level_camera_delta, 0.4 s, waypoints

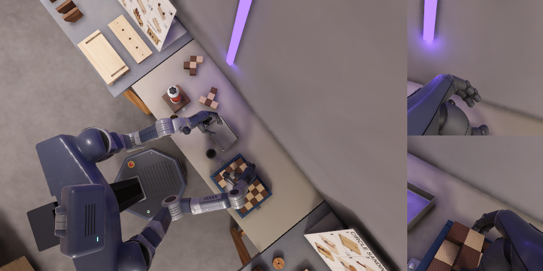R 194 1395 -45, -14 97 18, 79 0 61, 62, tips 15 9 124, 24 86 126, 6 86 125, -10 43 56, -22 42 51. L 55 1195 146, 72 57 -40, -48 0 -88, 39, tips 15 -20 124, 24 -74 126, 6 -73 125, -10 -40 66, -21 -39 59. Base. Camera 1457, 0 100 9, 100 0 0

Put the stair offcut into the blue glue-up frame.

R500515501500500500485t502519498i500490499m500489498r500499500l501499501 L500500500500500500501t500500500i500500500m500501500r500500500l500500499 B500500500
